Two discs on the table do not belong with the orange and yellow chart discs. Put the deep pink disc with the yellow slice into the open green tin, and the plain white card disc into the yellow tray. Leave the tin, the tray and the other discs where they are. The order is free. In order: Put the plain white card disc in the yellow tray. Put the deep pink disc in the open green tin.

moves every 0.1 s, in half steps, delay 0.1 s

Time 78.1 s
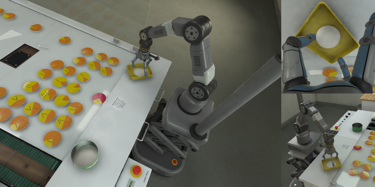C554 R531683434500600500405500470071t500458623i594500611m500543623r404500609e573588396

Rt500478502m500524502
Rt500475499m500526499r500500499
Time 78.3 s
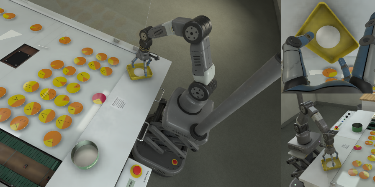C554 R531683434500600500405500470087t500449625i594500611m500550625r404500609e573588396

hold
Rt500490498r499500499
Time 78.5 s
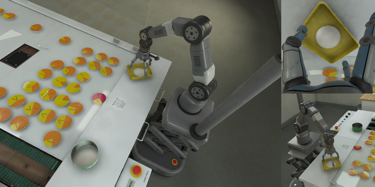C554 R531683434500600500405500470120t500434625i594500610m500567625r405500610e573588396

Rr498500498
Rr498500498
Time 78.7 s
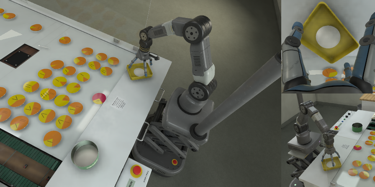C554 R531683434500600500405500470126t500428624i594500610m500572623r406500611e573588396

R500496500499500503500t500505500i502500498m500495500r498500498
R494490499497500509500t500512500m500488500
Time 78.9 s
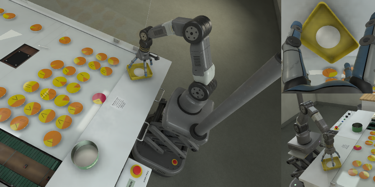C554 R531683434500600500405500470126t500427623i594500610m500572623r407500611e573588396

R487482495492502517500r497500497
R479472490489502527500t500510499m500490499
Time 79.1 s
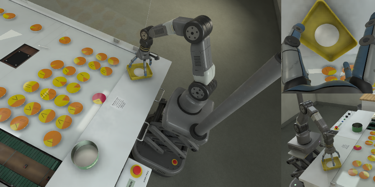C554 R530682434496600498405495470116t500435624i594500611m500564624r407500611e574588396

R472468488488502535500t500507499m500490499
R469466487486502536500t500506500m500489500
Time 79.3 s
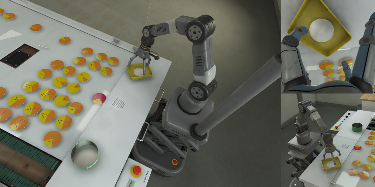C554 R527679432485599494406484471104t500441623i594500611m500559623r407500611e576586395

R467466484486502536500t500505500m500488500
R466464482484504537500t500506500m500494500
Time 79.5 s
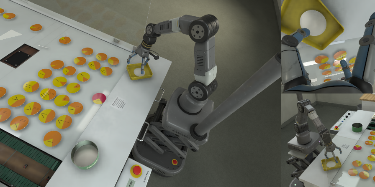C554 R523675430471595489409469473094t500444623i594500611m500552623r407500611e578585395

R464466479484504537500t500507500m500495500
R460466477484502537500t500508500m500496500
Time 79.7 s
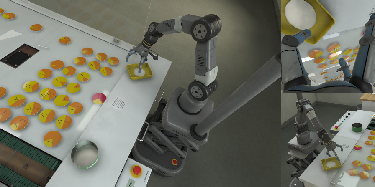C554 R518672428458590484414456476086t500448623i594500611m500548623r407500611e580584394

R456466474483502536500t500499500m500498500
R451468468483504536500t500501500i502500498m500492499r498500498
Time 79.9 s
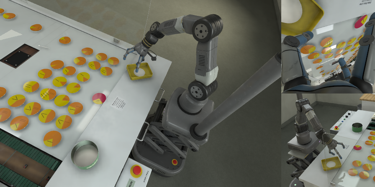C554 R513668425446582480420443480080t500452623i594500611m500546623r407500611e581584394

R444470461483504536500t500501500i503500498m500498500r497500497
R435472450484504533500t500504500
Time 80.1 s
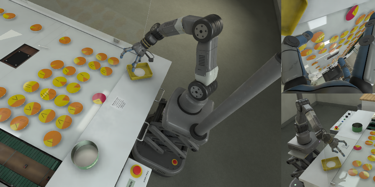C554 R507664422436573476428432485078t500451623i593500611m500543623r408500612e581584394

R425476440485504527500t500504500
R423488429488504515500t500502500m500498500
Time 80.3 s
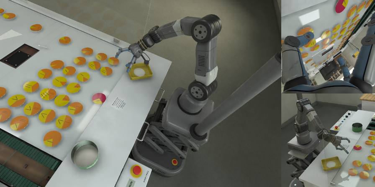C554 R499661416428563473437423490076t500453623i595500610m500543623r408500612e580584393

R424502424492504503500t500502500m500501500
R433516422499506488500
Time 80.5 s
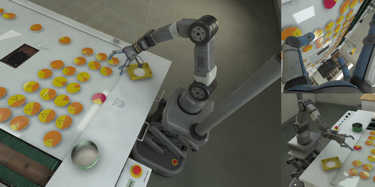C554 R491661408425560472439421494074t500455623i596500609m500542623r408500612e577584391

R442528426505506475500
R456532436507504468500
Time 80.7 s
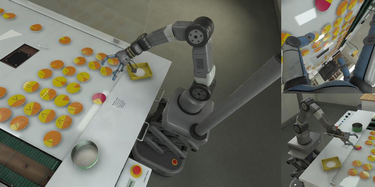C554 R484663399428565473434425495074t500456623i596500609m500543623r408500612e573585388

R467532448509502467500
R476530458511502466500
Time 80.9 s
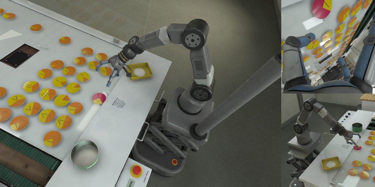C554 R479668393437574476425434494074t500456623i596500609m500543623r408500612e568587385

R481530465511504466500
R485532467511504466500
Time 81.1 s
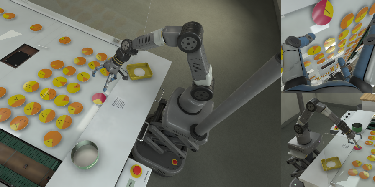C554 R477671388447582480417445492074t500456623i596500609m500544623r408500612e564589383

R487536467512504465500
R489536469514504464500
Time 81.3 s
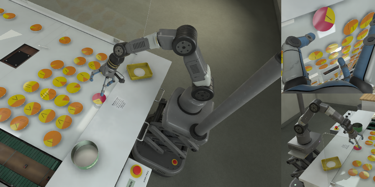C554 R475676384458589484411456491074t500456623i596500609m500544623r408500612e559592381

R491536472514504464500
R493536476512502465500
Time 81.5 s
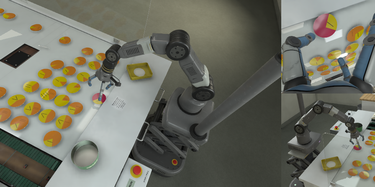C554 R474680381471595489405470490074t500456623i596500609m500544623r408500612e554596378

R494536477512502465500
R496530481511504470500
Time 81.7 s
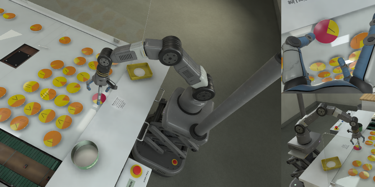C554 R473684378484599494402483489074t500456623i596500609m500544623r408500612e548602376

R500522486510502479500
R502510492505500489500
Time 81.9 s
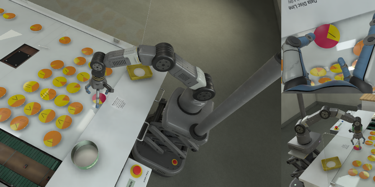C554 R473688376495600498401494490074t500456623i596500609m500544623r408500612e542610374

hold
hold
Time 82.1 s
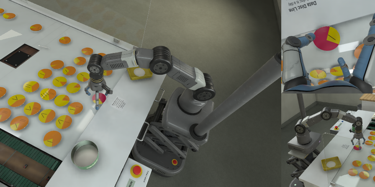C554 R473689376498600500401498490074t500456623i596500609m500544623r408500612e540613373

hold
R502516503498504501500
R501534504498508501500
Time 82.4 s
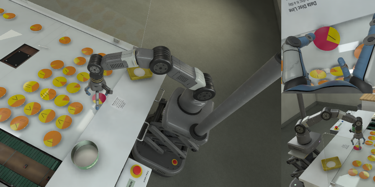C554 R473689376498600500401498490074t500456623i596500609m500544623r408500612e540613373

R502536503
R503530501
